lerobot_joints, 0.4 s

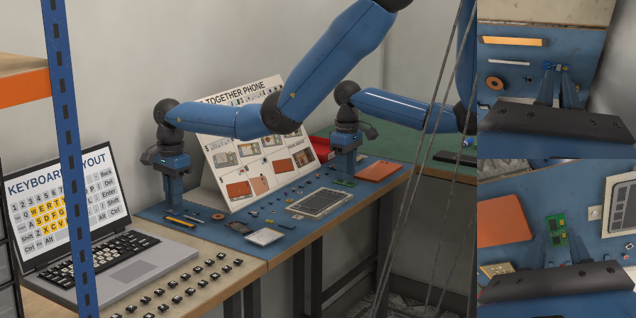R joints -15 -9 112 0 -102 15, 367 -139 31, 0 0 -100, 1 100 0, 40. L joints 6 33 56 0 -89 -105, 623 279 37, 0 1 -100, 99 -14 0, 16. Torso joints 771. Base. Camera -528 1428 706, 60 -73 -33, -78 -62 -3
{"right_j1.pos": -14.8, "right_j2.pos": -9.4, "right_j3.pos": 111.9, "right_j4.pos": 0.2, "right_j5.pos": -102.4, "right_j6.pos": 15.3, "right_grip.pos": 43, "left_j1.pos": 6.5, "left_j2.pos": 33.3, "left_j3.pos": 55.9, "left_j4.pos": -0.3, "left_j5.pos": -89.1, "left_j6.pos": -104.5, "left_grip.pos": 17, "t1.pos": 771.3, "forward.pos": 0.0, "left.pos": 0.0, "turn_left.pos": 0.0}

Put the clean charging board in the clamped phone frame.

{"right_j1.pos": -14.8, "right_j2.pos": -9.3, "right_j3.pos": 111.9, "right_j4.pos": 0.2, "right_j5.pos": -102.4, "right_j6.pos": 15.3, "right_grip.pos": 43, "left_j1.pos": 6.7, "left_j2.pos": 33.9, "left_j3.pos": 53.8, "left_j4.pos": -0.3, "left_j5.pos": -87.7, "left_j6.pos": -104.7, "left_grip.pos": 17, "t1.pos": 771.3, "forward.pos": -0.1, "left.pos": -0.2, "turn_left.pos": 0.0}
